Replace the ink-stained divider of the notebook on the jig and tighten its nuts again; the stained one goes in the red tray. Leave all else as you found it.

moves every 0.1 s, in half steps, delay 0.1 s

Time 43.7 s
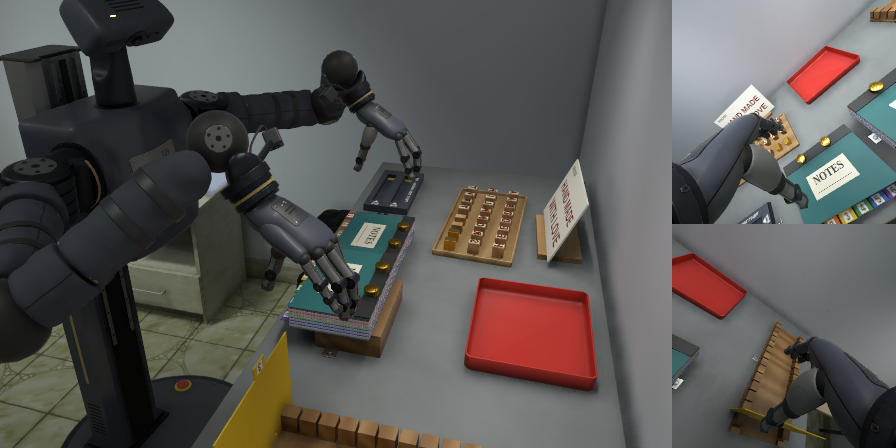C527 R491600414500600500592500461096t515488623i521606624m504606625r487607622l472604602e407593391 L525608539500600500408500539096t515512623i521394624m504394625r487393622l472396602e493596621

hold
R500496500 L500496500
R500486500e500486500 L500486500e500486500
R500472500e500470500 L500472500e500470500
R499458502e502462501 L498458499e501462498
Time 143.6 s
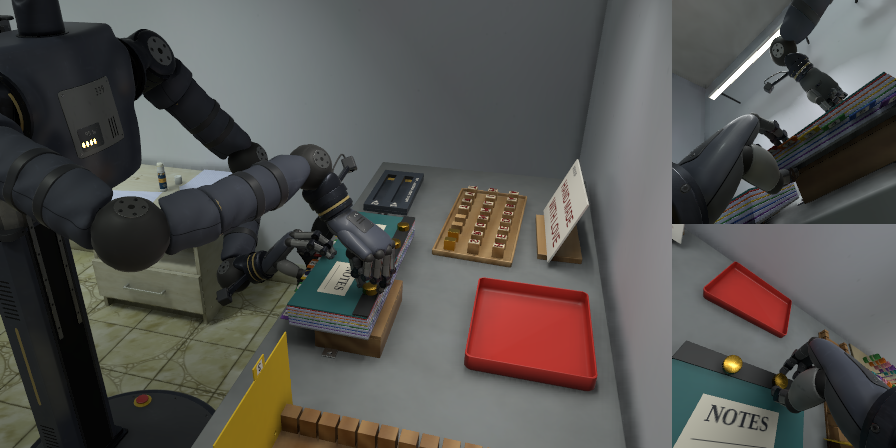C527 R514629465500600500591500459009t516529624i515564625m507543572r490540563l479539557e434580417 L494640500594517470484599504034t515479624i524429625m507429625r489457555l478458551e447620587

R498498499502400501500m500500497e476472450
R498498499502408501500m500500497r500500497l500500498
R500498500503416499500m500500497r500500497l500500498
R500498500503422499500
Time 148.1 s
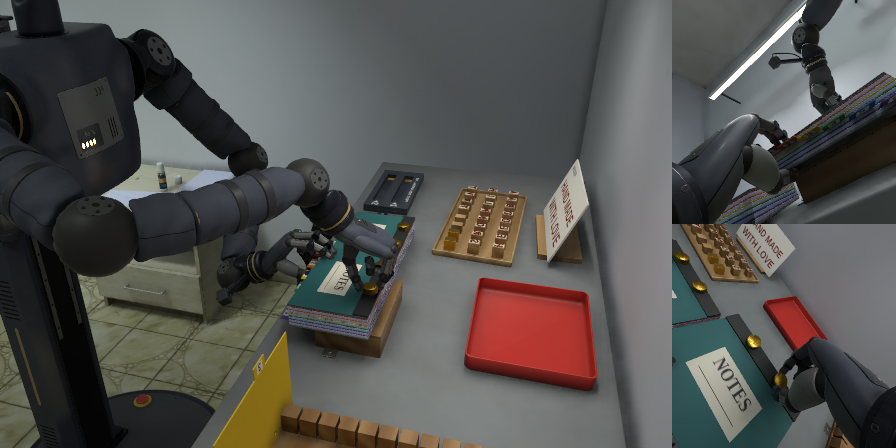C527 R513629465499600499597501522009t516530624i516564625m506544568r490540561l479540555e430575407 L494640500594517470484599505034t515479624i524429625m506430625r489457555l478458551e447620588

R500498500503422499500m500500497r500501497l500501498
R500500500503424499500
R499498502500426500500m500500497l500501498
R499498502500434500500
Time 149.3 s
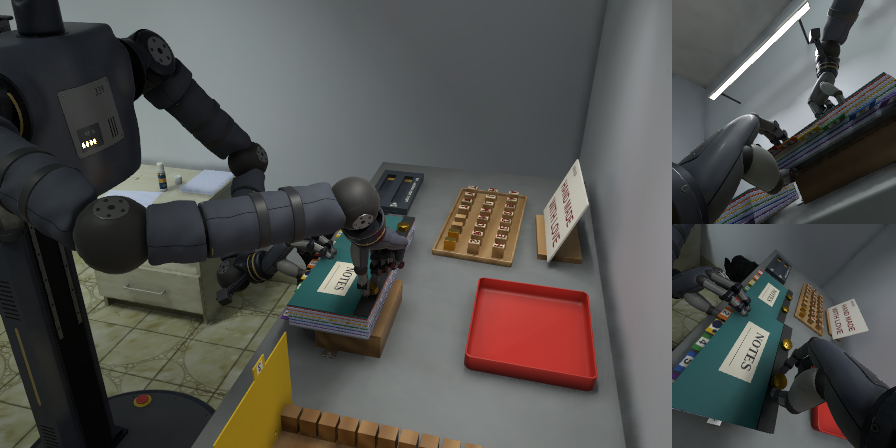C527 R514629465499600499554501584015t516526625i515567626m506544564r490541558l478541552e432576411 L494640500594517470484599505034t515479624i524429625m506429625r489457555l478458551e447620588

R496498501501576498500i500501500m500500502r500500502l501499502
R497498503501576498500m500500506r500498503l501499504e483508480
R499498502500578500500m500500503r500500506l500500503
R502498501502582501500m500500507r500500504l500500503
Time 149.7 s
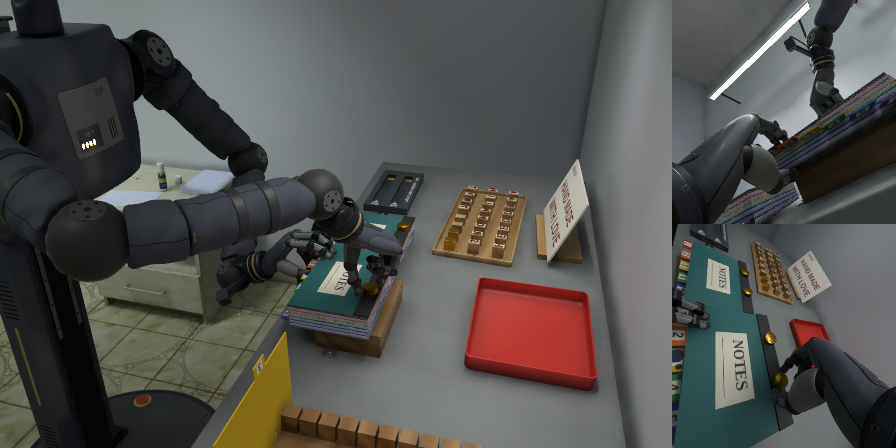C527 R513629465499600499590501543016t515525625i515569626m506544569r490539561l479540556e428576406 L494640500594517470484599505034t515479624i524429625m506429625r489457555l478458551e447620588

R502496501500586500500r500500502
R499500502500594500500m500500505r500500502l500500502
R499500502500604500500r500500502
R499500502500610500500
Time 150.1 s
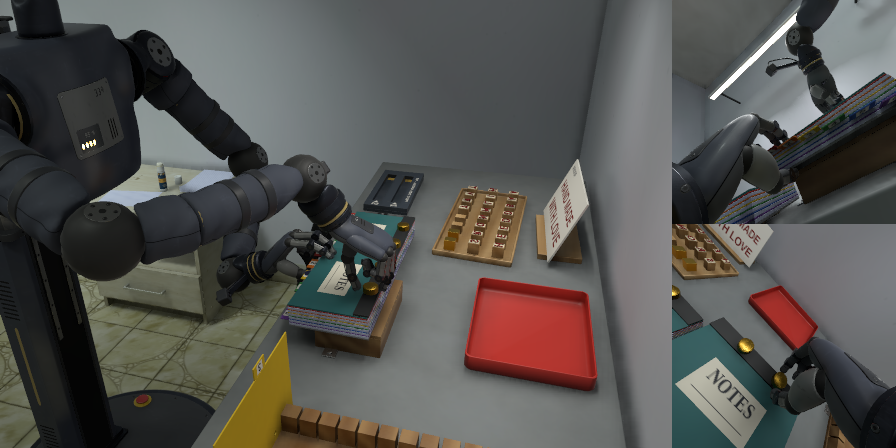C527 R513629465500600501599500485016t515525625i515569626m506543573r490540564l478540558e431577409 L494640500594517470484599505034t515479624i524429625m506429625r489457555l478458551e447620588

R499500502498610499500t500503500i500496500r500500502l501499502
R499498502497576501500t500506500i500494500 Lt504453478
R497500501497532501500i500494500
Rt500502499i500497499
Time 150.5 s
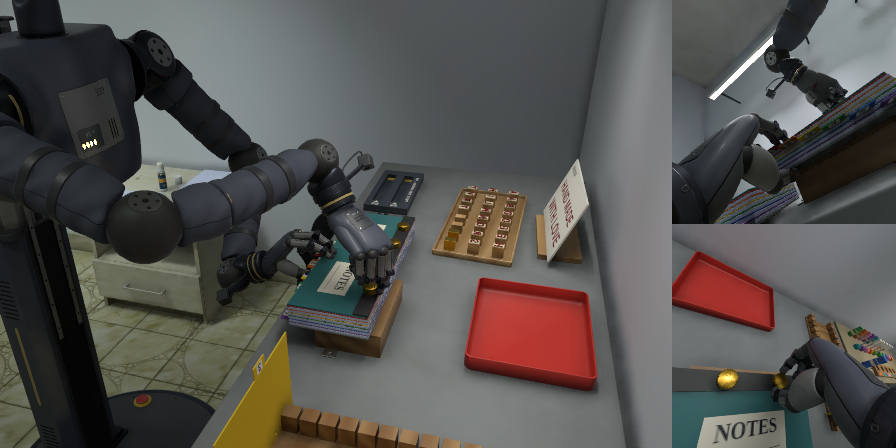C527 R514629465500600500571500429011t516528625i515566626m506543574r490540566l479539560e438581424 L494640501594517470484599504034t515479624i524429625m506429625r489457555l478458551e447620588

R496502499499496502500t500506498i501491497m500500499r500501498l500500499
R497500501499466502500t501513496i502485495m500500497r500500497l500500497e489490469
R499500502500432500500t500515496i502484495 Lt505453479
R498500499502406501500t500515496i502484495m500500497r500500497
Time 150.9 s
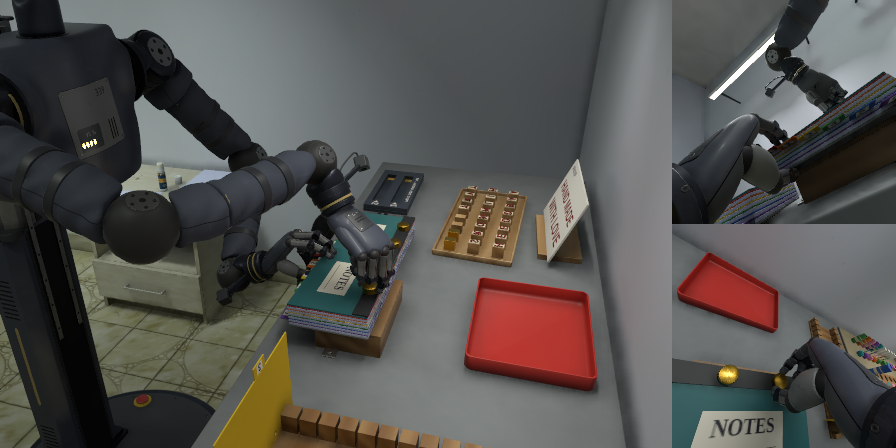C527 R514629465500600500581500441009t516529624i515564625m506544572r490540564l479539558e437580423 L495640501594517470484599504034t515479624i524429625m506430625r489457555l478458551e447620588

R496498499502394501500t500516495i503484495m500500497r500500497l501501498e461488425
R498498499500396500500m500500497r500500497l501501498
R498500499500404500500m500500497r500500497l501501498e476472455
R498498499503412499500m500500497r500500497l500500498
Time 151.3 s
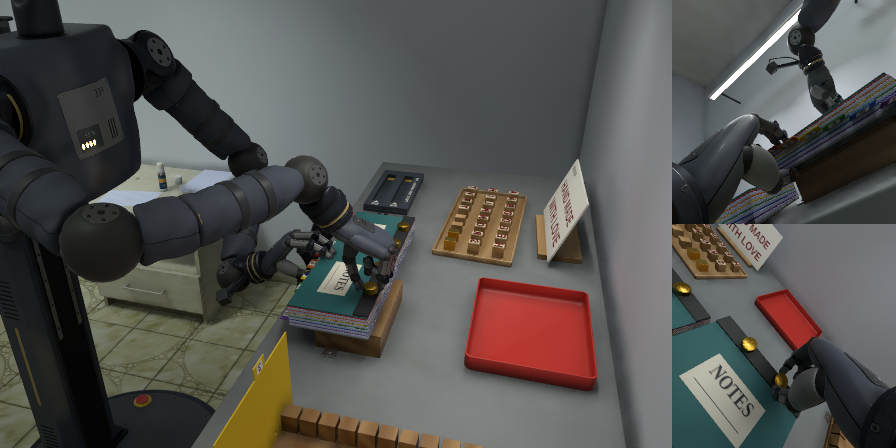C527 R513629465499600499598501519008t516530624i516564625m507544568r490540561l479540555e430576407 L494640500594517470484599505034t515479624i524429625m506430625r489457555l478458551e447620588

R499498497503418499500
R501498498503422499500m500500497r500501497l500500498
R500498500500424500500
R500498500500426500500
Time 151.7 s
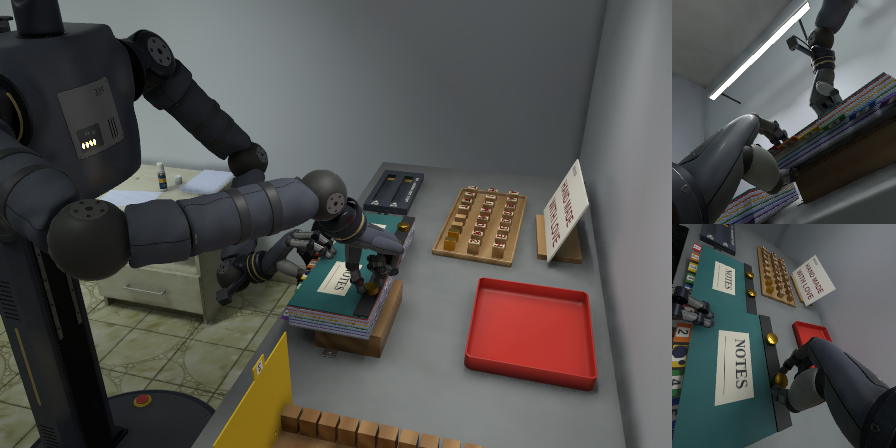C527 R513629465499600500576501565008t517531624i516564625m507544565r490540558l479540553e429575406 L494640500594517470484599505034t515479624i524429625m506429625r489457555l478458551e447620588

R500498500503436499500i502483494m500501498r499501499l500501499
R500498500503450499500t499513496i502485495l500501499
R499498502500470500500t499514495i502483494r499501499
R499498502500488500500t499512497i502486496r500501499l500501499
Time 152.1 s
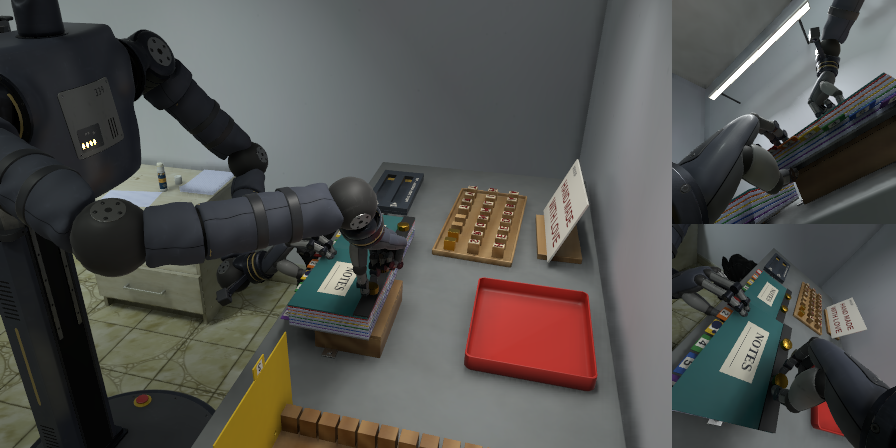C527 R513629465500600500541500591009t516530624i516564625m507545563r490541557l478541552e433578413 L494640500594517470484599505034t515479624i524429625m506429625r489457555l478458551e447620588

Rt499507498i501491498r500502499
R500498500t499506498i501494498
Rr500501500
Ri501493498
Rt499506499i501494499
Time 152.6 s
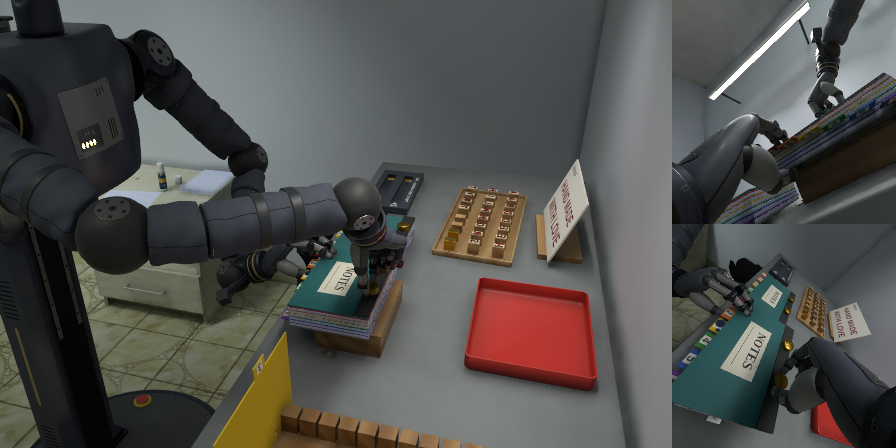C527 R513629465500600500540500592010t516529624i515564625m507545563r490543556l478542551e433578413 L494640500594517470484599505034t515479624i524429625m506429625r489457555l478458551e447620588

R500498500498498499500t499503500i500497500
Rt500499500i500501500
R499500502500500500500t500498500i500501500
R499500502500504500500t500498500i500502500
R498500499500528500500
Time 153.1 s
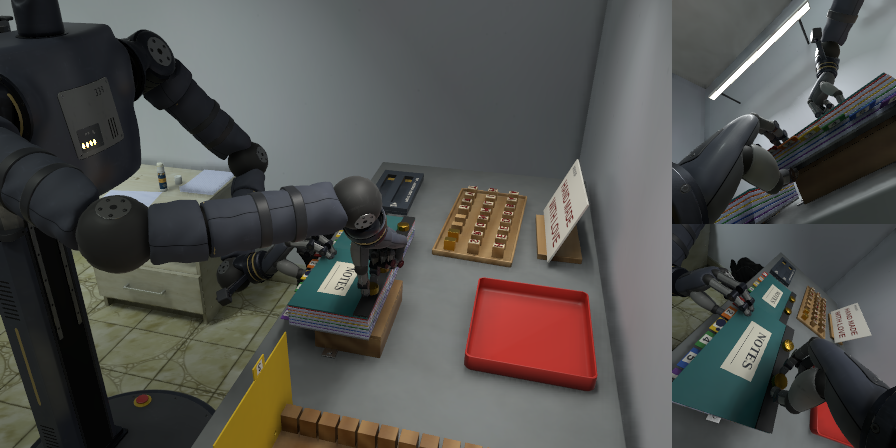C527 R513629465500600500540500592013t516527624i515566626m507545563r490543556l478542551e433577414 L494640500594517470484599505034t515479624i524429625m506429625r489457555l478458551e447620588

R498498499500558500500e477488459
R497498501500574500500m500500501r500499501l500500501
R497498501500576500500i500501500m500499503r500499502l500499502e482488471
R499500502501576498500m500499504r500498503l501498502
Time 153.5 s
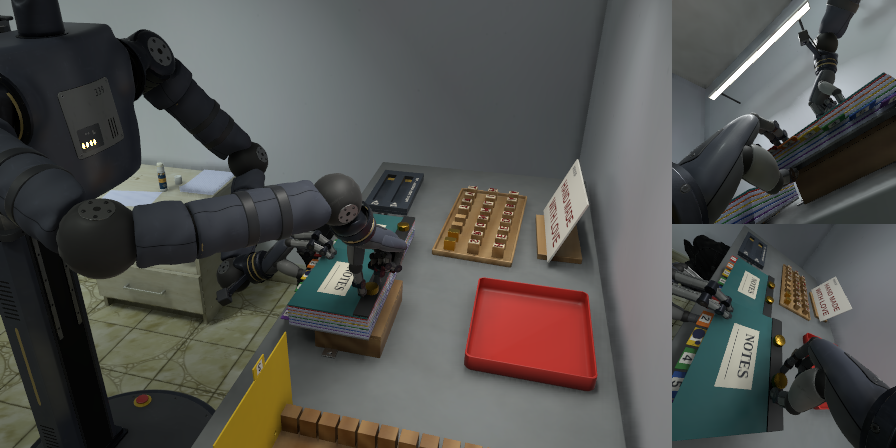C527 R513629465500600499569501572014t516526624i515567626m507545563r490543556l478542551e430575407 L494640500594517470484599505034t515479624i524429625m506429625r489457555l478458551e447620588

R499500502501580498500r500499502l501498502
R499498502500582500500t499500500m500500502r500500502l500500502
R499498502502584501500m500501503r500500503l501499502
R499500502500594500500t499499500m500501503r500500503l501499503
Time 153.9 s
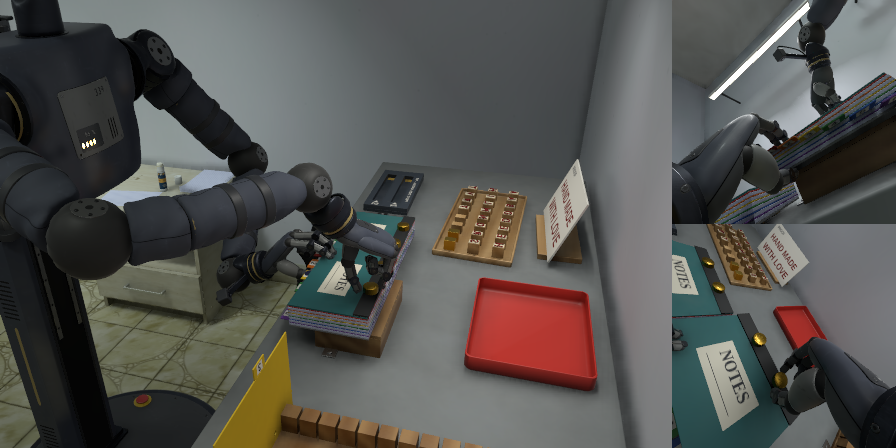C527 R513629465500600500599500515015t516526624i515568626m507544567r490541559l478541554e430575408 L494640500594517470484599505034t515479624i524429625m506429625r489457555l478458551e447620588

R502500501500606500500m500500502e539508562 Lt504453479
R501498503500612500500m500500502r500500502l500500502
R499496502498602499500t500505500i500494500m499499505r500499504l500500503
R497498501497562501500t500505500r500499504
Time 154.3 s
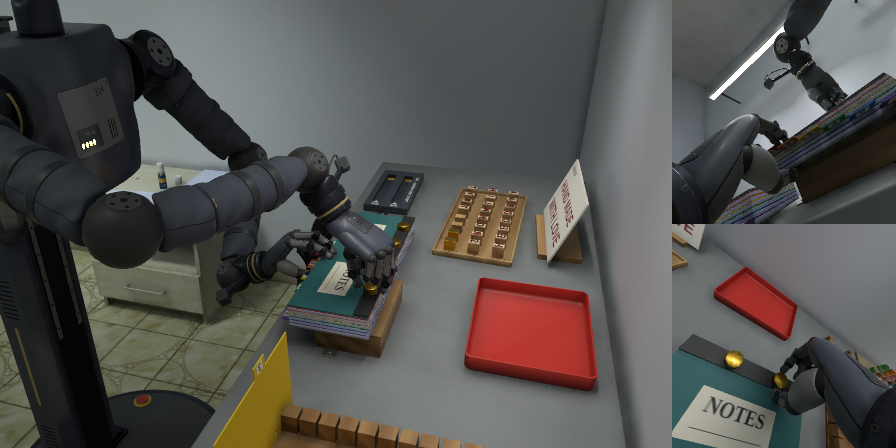C527 R514629465500600501587501450016t515525624i515568626m507544570r490541562l479539557e436577418 L494640500594517470484599505034t515479624i524429625m506429625r489457555l478458551e447620588

R497500501499522502500
Rt500501500m500500501
R498500499500490500500t500507498i501490497m500500499r500500499l500500499
R498500499500456500500t501513496i502483495m500500497r500500497l500500497e487492462
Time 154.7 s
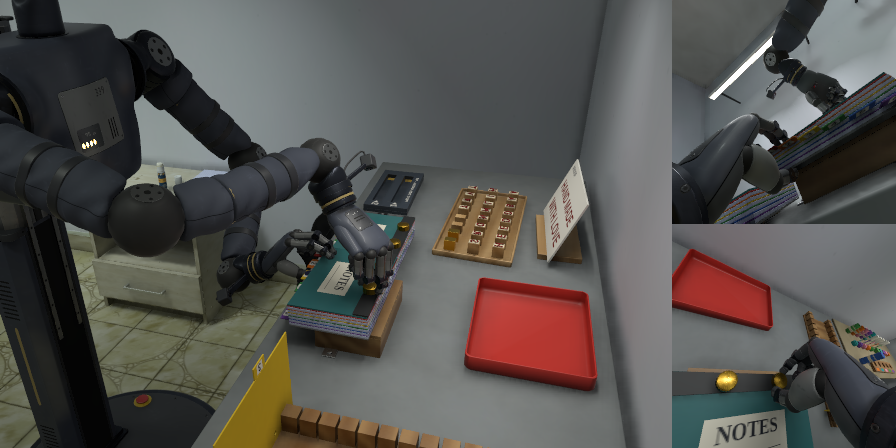C527 R514629465500600501570500428011t515529625i515566626m506543574r490540566l479539559e439578425 L494640500594517470484599504034t515479624i524429625m506430625r489457555l478458551e447620588

R498500499500422500500t501517495i503480493l501500497
R498500499500400500500i503482494m500500497r500500497
R497500501500394500500i503481494m500500497r500500497l501501498e463486432
R497500501500400500500m500500497l500500498e472474447
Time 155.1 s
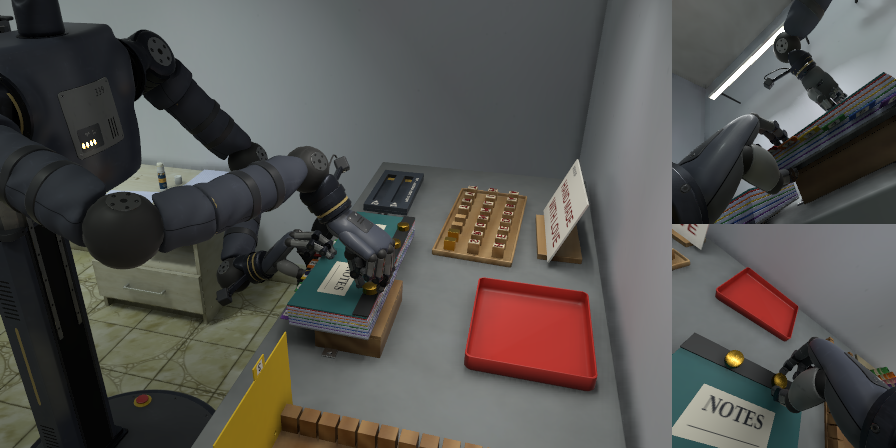C527 R514629465500600500598500480009t516530624i515564626m506543571r490540563l479539556e432576410 L494640500594517470484599504034t515479624i524429625m506430625r489457555l478458551e447620588

R497500501502408501500m500500497r500500497l500500498
R498500499502414501500m500500497r500500497l500500498
R498500499503420499500 Lt504454479
R500500500502422501500m500500497r500501498l500501498
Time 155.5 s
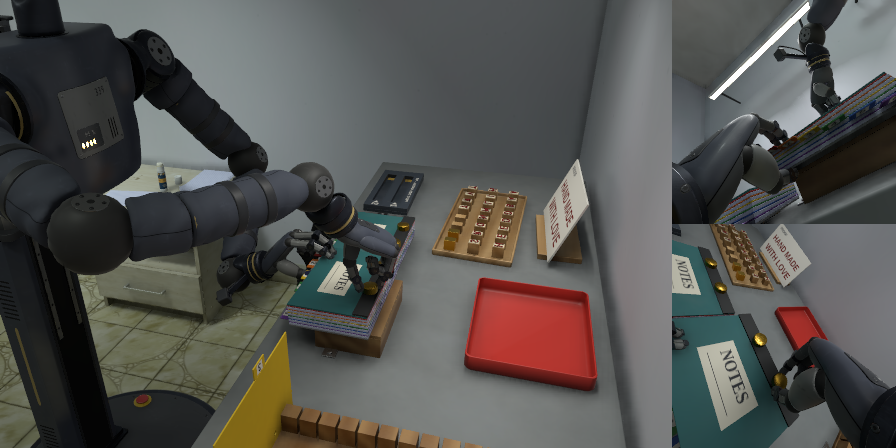C527 R513629465499600499592501539009t516530624i515563626m506544568r490540560l479540554e429573405 L494640500594517470484599504034t515479624i524429625m506430625r489457555l478458551e447620588

R500500500500426500500 Lt505453479
R499500502500430500500t500517495m500500497r500501498
R497500501502440501500 Lt505453478
R500500500502454501500t500514496i502485495m500501499l500501499
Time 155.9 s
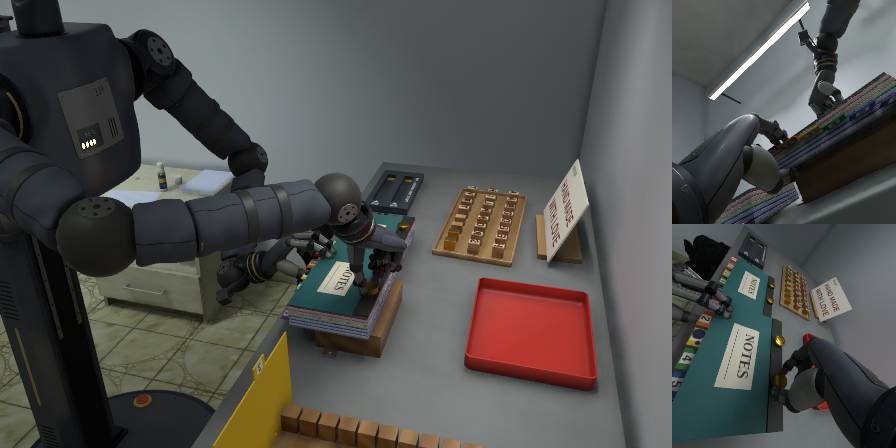C527 R513629465500600500554501584009t516529624i515563626m506544564r491541557l479541552e432576411 L494640500594517470484599504034t515479624i524429625m506430625r489457555l478458551e447620588

R500500500500474500500t500505499i501494499m500500501r500500501
R499498502498490499500t500499500i500501500l500500501
Rt500498500i500502500l500499501
R500500500501506498500t500497500i500503500
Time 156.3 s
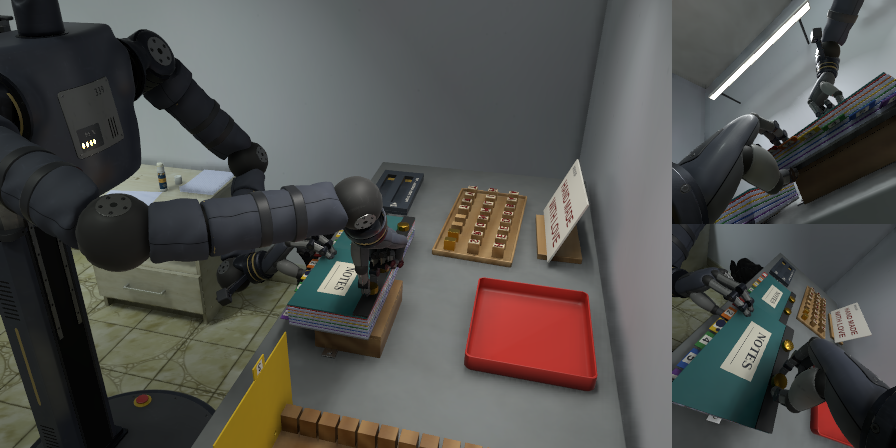C527 R513629465500600500539501592011t516528625i515565626m506544564r491541558l478541552e434577414 L494640500594517470484599504034t515479624i524429625m506429625r489457555l478458551e447620588

R500500500500534500500t500497500i500504500e484490472
R498500499500564500500t500497500
R497498501500576500500t500499500m500500502r500500502l500500502
R497498501500576500500m500500504r500499504l501499504e482498476
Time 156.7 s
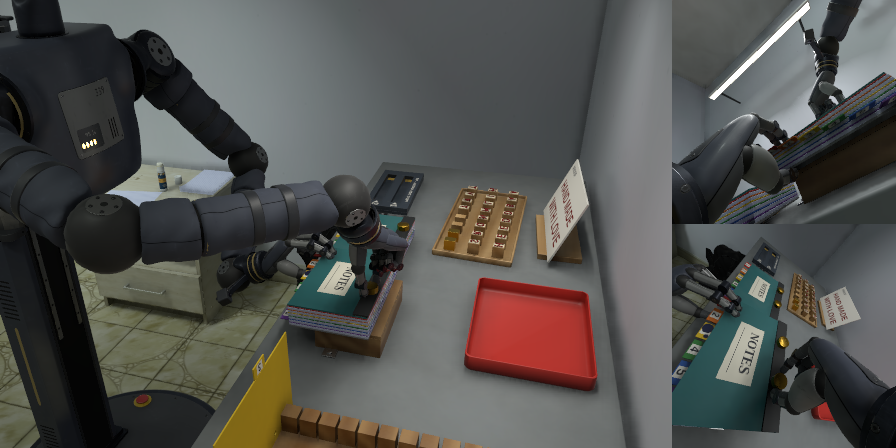C527 R514629465499600499560501580016t516525624i515568626m506544565r491541558l478540552e431575409 L494640500594517470484599504034t515479624i524429625m506429625r489457555l478458551e447620588

R499498502501578498500t500501500i500500499l500499503e488514490
R499498502501582498500m500498504r500498503
R499498502500584500500m500500506r499500502l500500502
R499498502500590500500t499500500r500500502
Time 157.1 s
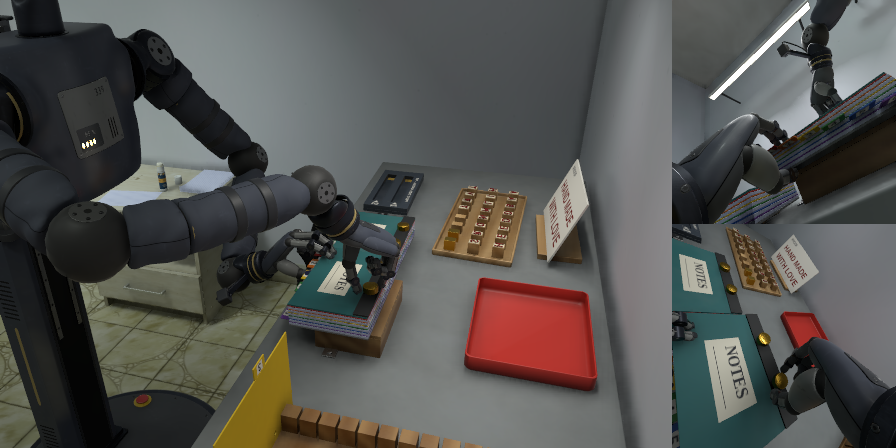C527 R513629465500600500594500534016t516525624i515569625m506543569r491540562l478539556e428576406 L494640500594517470484599505034t515479624i524429625m506429625r489457555l478458551e447620588

R501500503500600500500r500500502
R502500501500608500500i500499500m500501502r500500502l500500502 Li497523493
R500500500498612499500e543508583
R500498500498592499500t500505500i500496500r500501502l501500502
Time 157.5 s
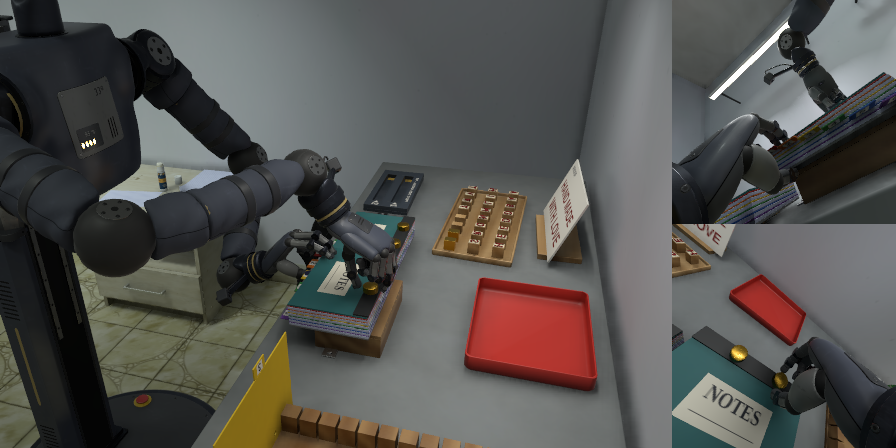C527 R513629465500600501589501454016t515525624i515569625m506543574r490539565l478539558e436579419 L494640500594517470484599505034t515479624i523429625m506429625r489457555l478458551e447620587

R499498502497548501500i500496500r500501501
R497500501499514502500t500505500i500496500
Rt500501500i500499500
R498500499500480500500t501506498i501493498m500500499r500500499l500500499
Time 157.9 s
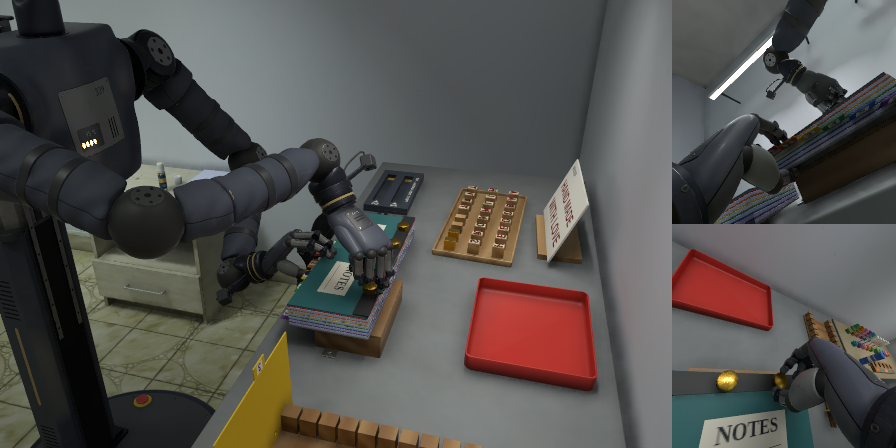C527 R514629465500600500570500428011t515529625i515567626m506544574r490540566l479540560e439579425 L494640500594517470484599505034t515479624i523429625m506429625r489457555l478458551e447620588

R500500500499444502500t501512496i502487496m500500497r500500497l500500497
R498500499499414502500t501517495i502483495e470486430
R498498499500398500500t500514496i502486496m500500497r500500497
R498498499501394498500t500515495i502485495m500500497r500500497l501500498 Lt504453479
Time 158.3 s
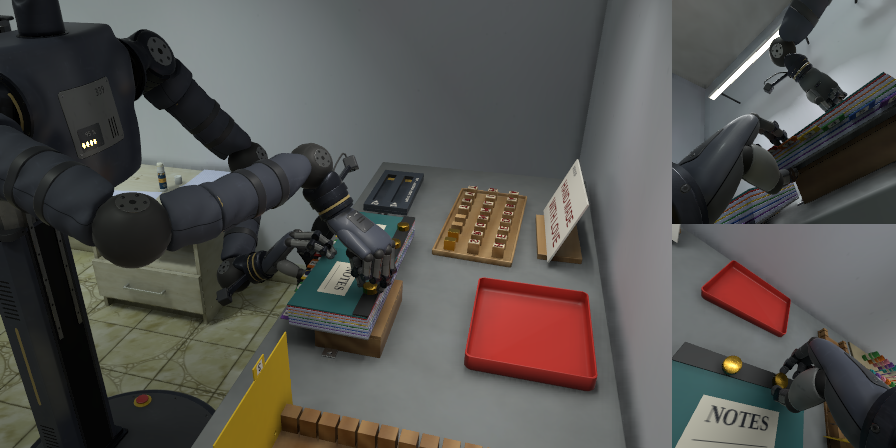C527 R514629465499600500594501467009t516530624i515565625m507544572r490540563l479540557e433577413 L494640500594517470484599505034t515479624i523429625m506429625r489457555l478458551e447620588

R498498499503402499500m500500497l501501498e471476447
R498498499502410501500m500500497r500500497l500501498
R500498500500416500500m500500497r500500497l500500498
R500498500501420498500 Li498522493
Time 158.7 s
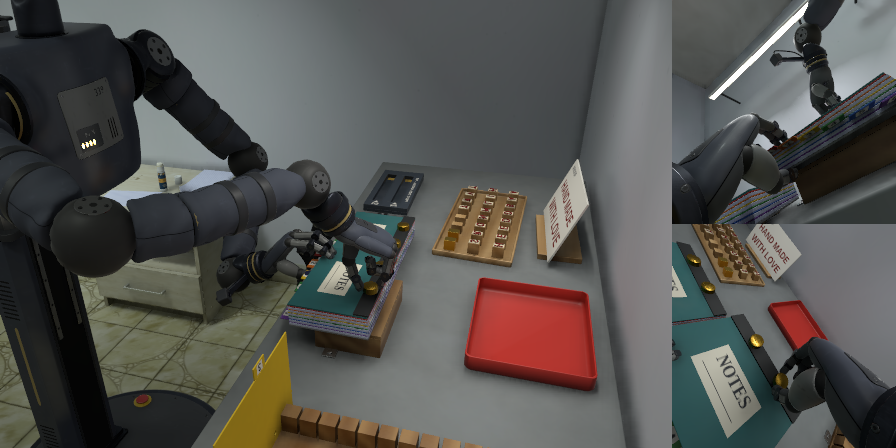C527 R513629465499600499596501529008t516531624i515564625m507544569r491540561l479540555e429574406 L494640500594517470484599505034t515479624i523429625m506429625r489457555l478458551e447620588

R501496498503424499500t500515496m500500497r500501497l500500498
R500496500502428501500
R500498500502432501500m500500497l500501498
R500498500502444501500
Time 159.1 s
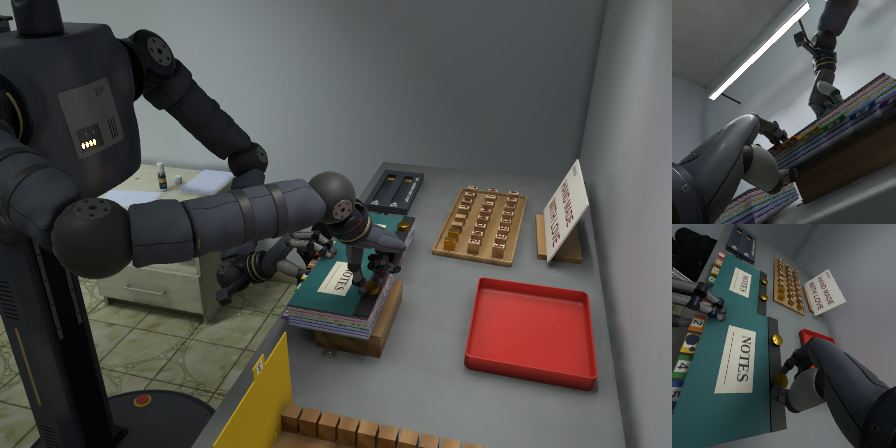C527 R513629465499600499561501580009t516530624i515564625m507544565r491541557l479540552e431576410 L494640500594517470484599505034t515479624i523429625m506429625r489457555l478458551e447620588

R499498502501462498500t500515495m500501498r499501499l500501499
R499500502501480498500i503486496l500501499 Li498523493
R499500502500494500500t499509497i501492498r499501499
Rt499506498i501495499r500502499 Lt504454479
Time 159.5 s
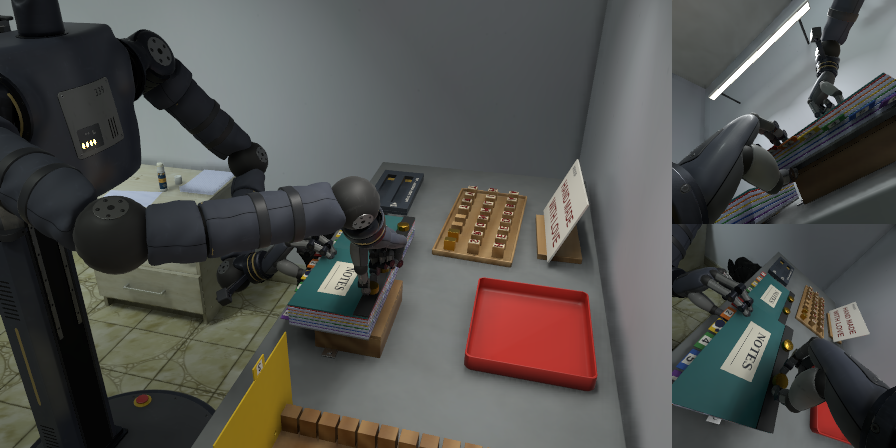C527 R513629465500600500540500592009t515530624i516564625m507545563r490542556l478542551e433577413 L494640500594517470484599505034t515479624i524429625m506429625r489457555l478458551e447620588

Rr500501500
Rm500500501 Lt504454480i497522493
R500498500t501507499l500500501
Rt500503499i500497499
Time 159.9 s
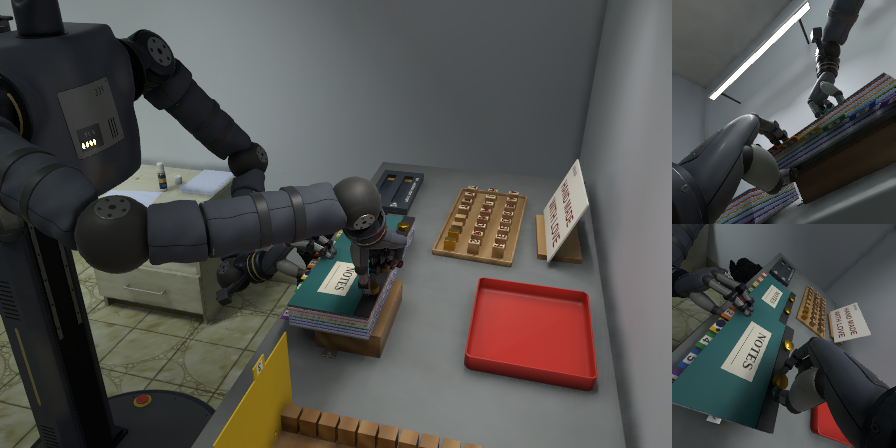C527 R513629465500600500540500592010t514529624i516565625m507545563r490543556l478542551e433577413 L494640500594517470484599504034t515479624i524429625m506429625r489457555l478458551e447620588

R500498500500498500500t499500500i499500500m500500499l500500499 Lt504454479
Rt500498500i500501500m500500499l500500499 Lt505453479i498523493
R499500502500502500500i500502500
R499500502500522500500 Lt505453478
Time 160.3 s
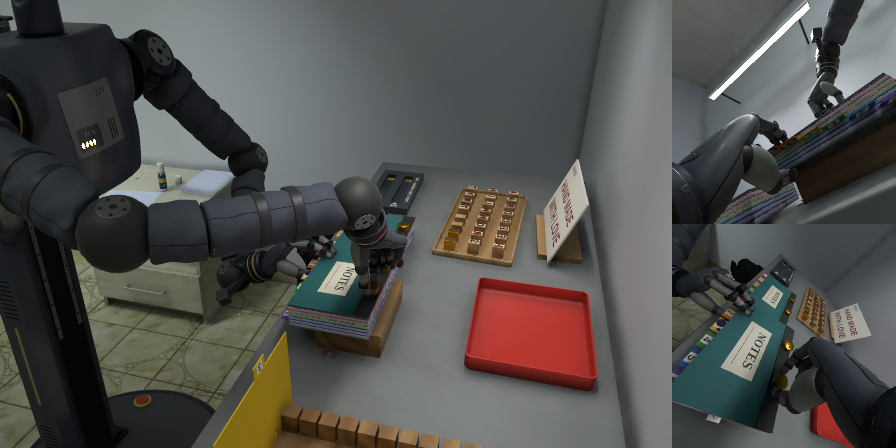C527 R513629465500600500539500592012t514528624i515566625m507545563r490543556l478542551e433577414 L494640500594517470484599505034t515479624i523429625m506429625r489457555l478458551e447620588

R500500500498554499500e478488462 Lt505453479
R498498499500572500500i500499500 Lt504454479
R496498501500576500500i500499500e480490469 Lt504453479
R497498503500576500500t500499500m500499503r500499502l501499502e486510485 Lt504454479
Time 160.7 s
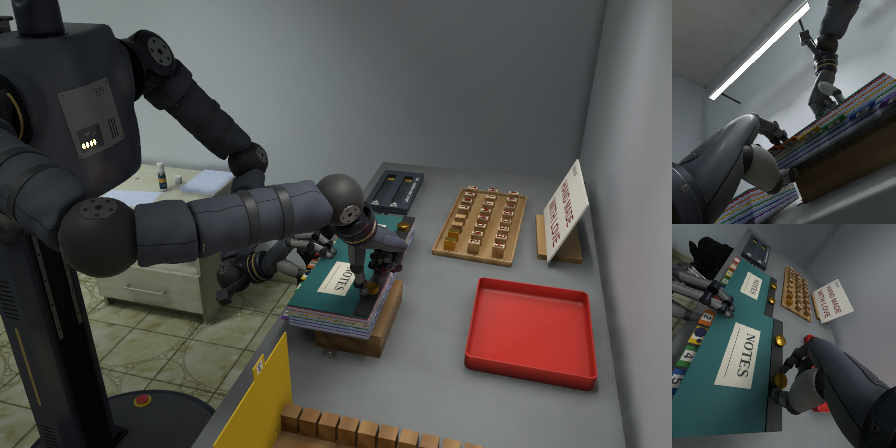C527 R514629465500600500567501574014t514527624i515567625m507545563r490543556l478542550e430575408 L494640500594517470484599505034t515479624i523429625m506429625r489457555l478458551e447620588

R499500504500580500500 Lt505453479
R502498501500584500500 Lt504454479
R500498500500586500500
R499500502500596500500
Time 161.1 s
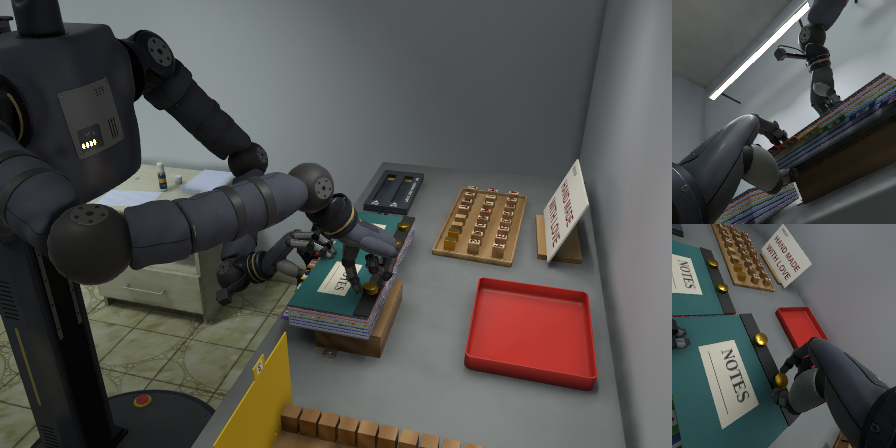C527 R513629465499600500599501517014t514526624i515567625m507544565r490542558l478541552e430577408 L494640500594517470484599505034t515479624i523429625m506429625r489457555l478458551e447620588

R500500500500606500500
R499498502498610499500
R499498502498604499500t501503500i500501500m499500509r500498508l501498507
R499500502498568499500t501504500
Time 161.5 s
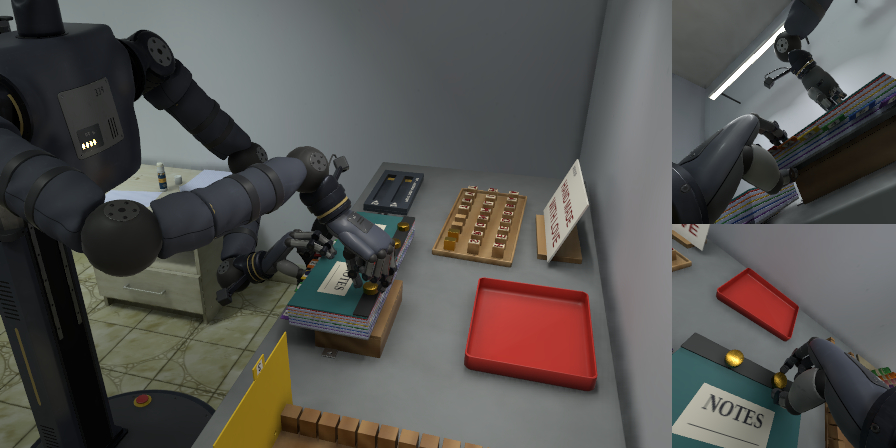C527 R513629465500600501588501452014t514526624i515567625m507544565r490542558l478541552e435580418 L494640500594517470484599505034t515479624i523429625m506429625r489457555l478458551e447620588

hold
R498500499t500501500
R498498499499492502500t500505499i500494499m500500499r500501500e499490491
R498500499500460500500t501511497i501488497m500500497r500500497l500500498e489488463
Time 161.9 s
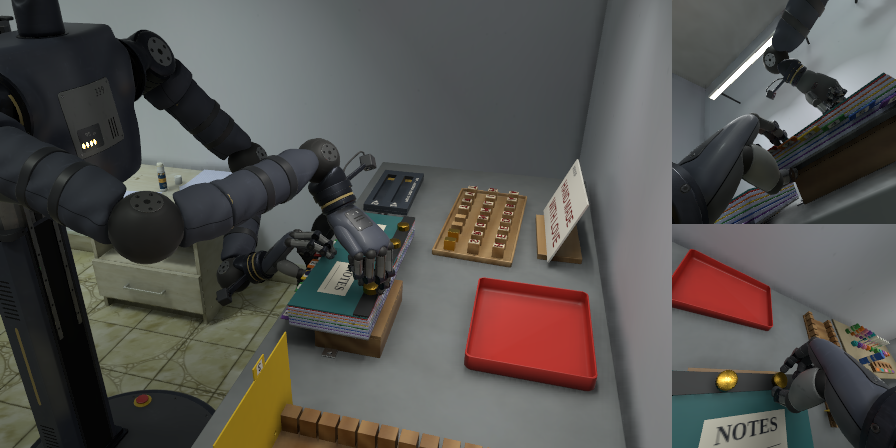C527 R513629465500600500570500428012t515529624i515568625m506544574r490540566l479539559e438581426 L494640500594517470484599504034t515479624i523429625m506429625r489457555l478458551e447620588

R500500500500426500500t501516495i502483495
R498498499500402500500i502486496m500500497r500500497l501500497
R498498499500392500500t500515495i502486496m500500497r500500497l501501497
R497498501502396501500m500500497r500500497e468478442
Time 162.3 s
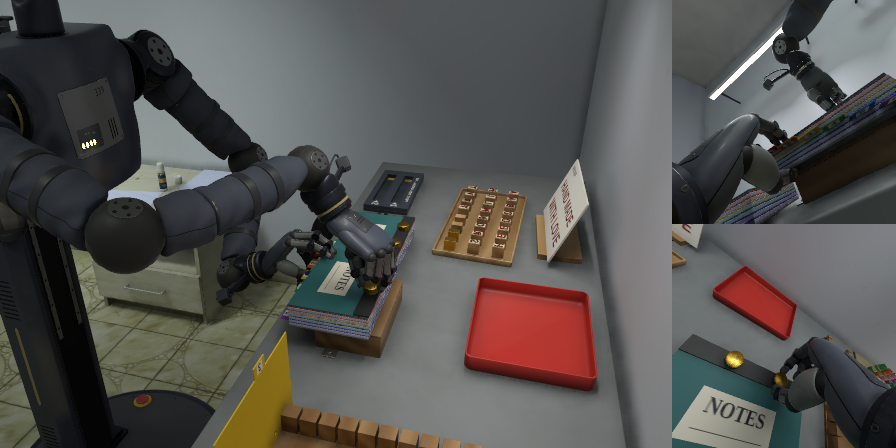C527 R513629465500600500595500468008t518531624i515565625m506544571r490540563l479539557e433579415 L494640500594517470484599505034t515479624i523429625m506429625r489457555l478458551e447620588

R498498499502404501500t496513496i502485496m500500497r500500497l500500498
R499498497501410498500m500500497r500500497l500500498e489480476
R500498492501418498500
R502498492501424498500t494511497i502487496m500500497r500501497l500501498
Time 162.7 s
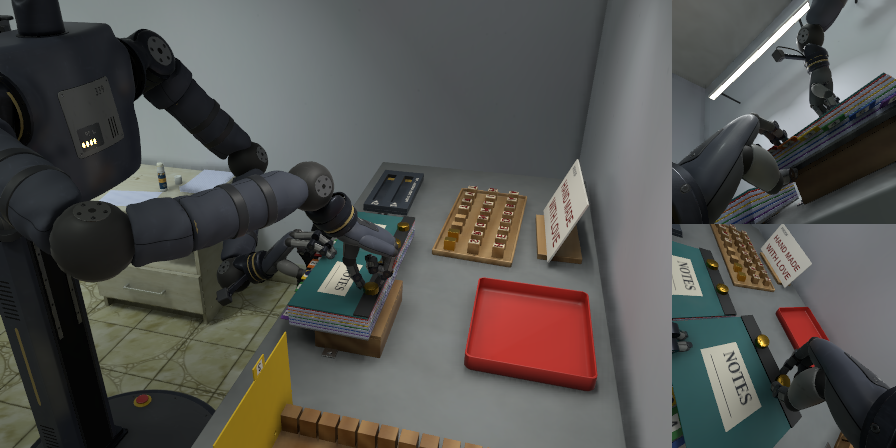C527 R513629466499600499589501546002t520535623i516562624m506544566r490540559l479539554e429575406 L494640500594517470484599504034t515479624i523429625m506429625r489457555l478458551e447620587

R504498493501426498500
R505496491500428500500t497511496i502488496m500501498l500501498 Lt504454480
R505496491502442501500 Lt504455480
R506498494503456499500t496509497i501489497m500501499r499501499l500501499
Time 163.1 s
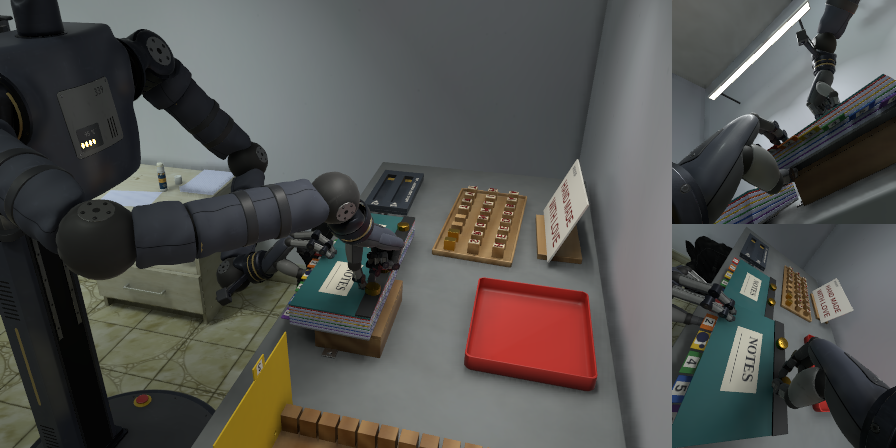C527 R513629466499600499554501584000t521540622i516558623m506544564r490541557l479541552e432577411 L494640500594517470484599504034t515478624i523429626m506429625r489457555l478458551e447620587

R504498493501474498500 Lt504456481i498523493m499520492
hold
Rt495504499i501493497r500502499
R506498494t495499501i501496499 Lt503457482i497523493
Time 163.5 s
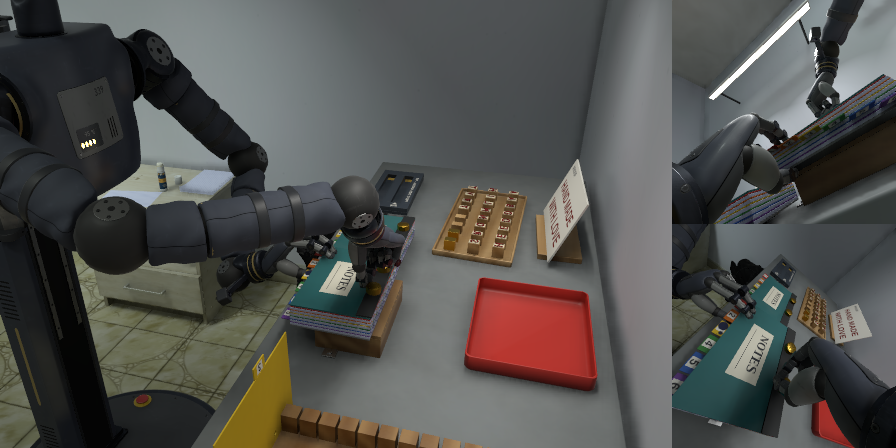C527 R512629466500600500539500592000t522545621i516556624m506545563r490541556l478541551e433578413 L494640500594517470484599504035t515478624i524429626m506429625r489457555l478458551e447620587

Rt494497502i500498500 Lm500520492
Rt494495502i500500501r500500501 Li497522493
Rt494494502i500501500m500500502l500500501 Lm499519492
Rt494493502i500501500m500499503r500499503l501499502
Ri499502500m500499504r500499503l501499503 Lt503456481
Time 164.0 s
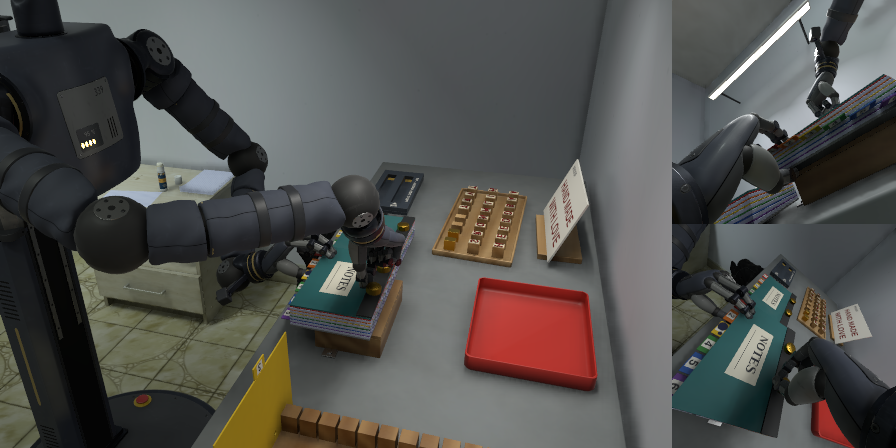C527 R513629466500600500539500592000t522543622i516558624m506545564r490543557l478541551e433578413 L494640500594517470483599504035t516478624i524428626m508429625r489457555l478458551e447620587

Ri499501501m500499504r500499504l501499503 Lt503455480i497523492m498520491
Rt493494502m500500504r500499503l500499503 Li497524492m499521491
Rr500499503 Lt504454479m499521491
Rm500500503l500500502 Lt504453478i497525492m499521491
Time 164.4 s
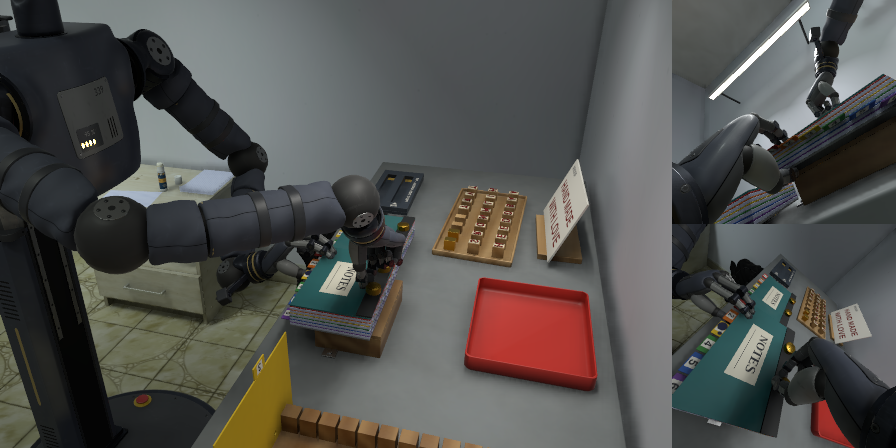C527 R513629466500600500540500592000t522541623i516560625m506543569r490541561l479540555e433578413 L494640500594517470483599505035t516478624i524429626m507429625r489457555l478458551e447620587

Rr500500502
Rm500500502l501500502
Li497524492
Lt504454479
Rm500500501r500499501
hold
Lt504453478
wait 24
Lm498522491
hold
hold
hold
hold
Lt504454479
hold
hold
hold
hold
hold
hold
hold
R503500497t494498500
R501500498t494496500i500500499m500500501r500500501l500500501
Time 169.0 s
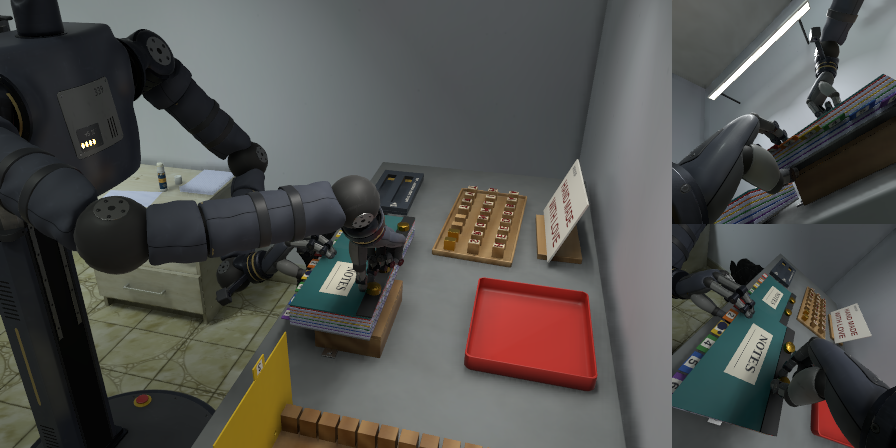C527 R513629466500600500540500592000t521537624i515561626m506543572r490540564l479540558e433578413 L494640500594517470484599505034t516478624i523429626m508429625r489457555l478458551e447620587

R501500498t494492501i500503500m500500502r500500502 Li498524492
R500500500l500500501
R500498500t494490500i499507500
R497498501t496494500i499504500 Li497523492m498521491
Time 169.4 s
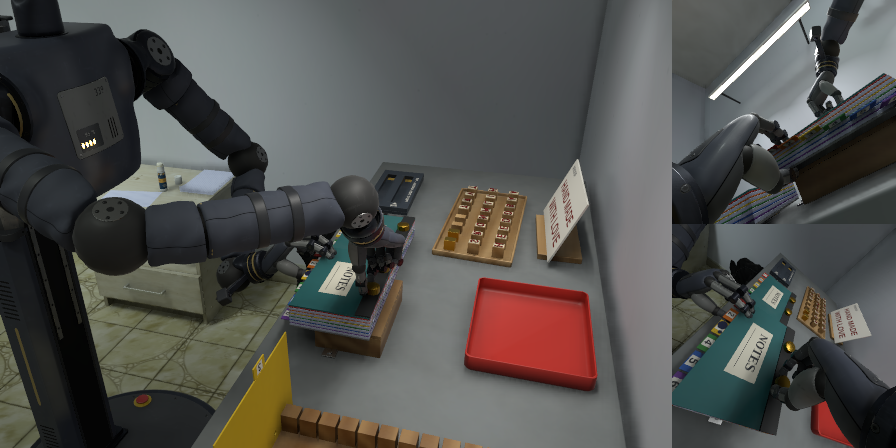C527 R512629466500600500540500592008t517530625i516564626m506543574r490540566l479540559e433578413 L494640500594517470484599504034t516478624i524429626m508429625r489457555l478458551e447620587

R497496501t497491499i499506500
Rt500497500i500503500 Lt504454480
R499492502t501497500i500504500 Lt504454479
R500488500500502500500i500503500 Lt504452478i497523492m498521491
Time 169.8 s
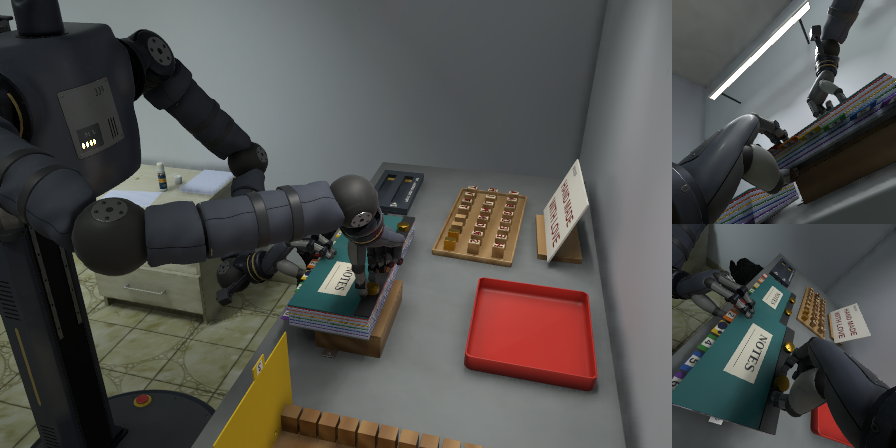C527 R512628466500600500540500592019t514522624i515569626m506543574r490540566l479540559e433578413 L494640500594517470484599504034t516479624i524429625m507429624r489457555l478458551e447620587

R502482501500512500500
R503482499500526500500 Lt504452477
R501488498500548500500 Li497524492
R501494498500566500500e484478466 Lm499522491
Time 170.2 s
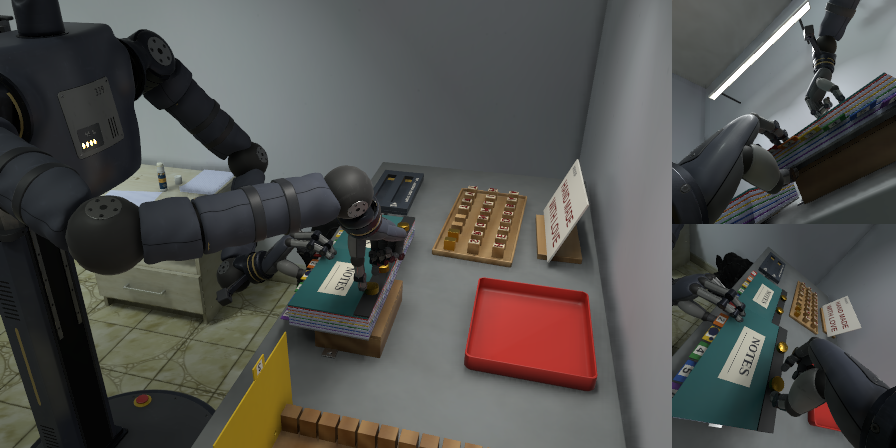C527 R513625465500600500553500585021t514522625i515572626m506543574r490540566l479540559e432576411 L494640500594517470484599504034t516479624i524429625m507429624r489457555l478458551e447620587

R500498500500574500500 Lt505451477
R500498500500578500500 Lt505452477i496524492
R499500502500580500500 Lt504452478m498521491
R500500500500576500500 Lt504453478i496523492
